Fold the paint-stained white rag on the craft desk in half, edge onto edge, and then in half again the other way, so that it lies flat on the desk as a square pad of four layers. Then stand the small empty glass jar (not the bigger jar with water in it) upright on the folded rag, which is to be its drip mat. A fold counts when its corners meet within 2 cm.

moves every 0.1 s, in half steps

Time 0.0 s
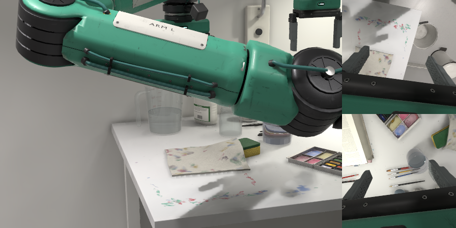C515 R593555617501600500402501479110e675512576 L503558538501600501402501478110e455517459

R502498498500500500460 L502498498500500500470
R491506489500484500460 L503508516500518500500
R472518475500460500460 L502522544500544500500
R457528466500440500460 L500534570500566500500
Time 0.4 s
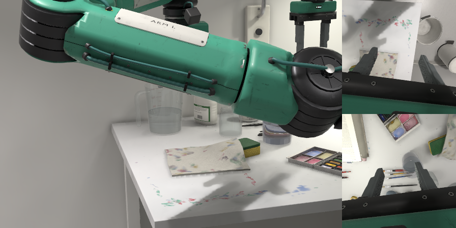C515 R589558614501600500408501461049e674513577 L503561544501600500400501498080e455516463

R451532463500432500470 L499540582500574500500e514482570
R447532459500430502500 L500542586500578500500e517484576
R446532455502430502500 L502542589502578500500e521488580
R444534455502430502500 L502542593502578500500e523496582
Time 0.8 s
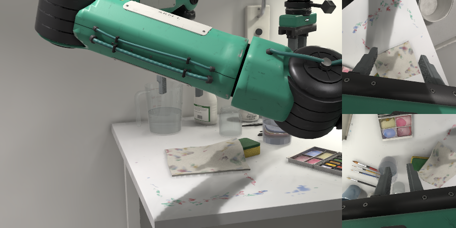C515 R577565606500600500438500421029e667518578 L502570562501600500414501551080e459513478

R444534455500432500500 L500544592502576500500e524504585
R444538457500436500500 L500550592502572500500e526510585
R446544457500440500500 L500558588502566500500e529516583
R446558457500442500500 L500574588502564500500e530528585
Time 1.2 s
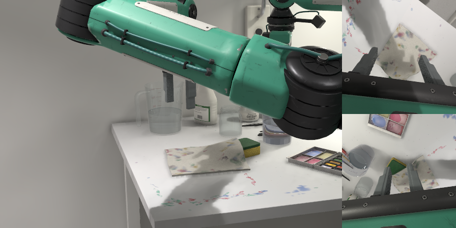C515 R565574598500600500479500402029e657523578 L502582581500600499450501586080e464515495

R447572459500444500500 L500592588502562500500e532542587
R451576461502452502500 L501598580502554500500e533546581
R461568468502462502500 L500588566502542500500e532544569
R476542478500476502500 L500556542502526500500
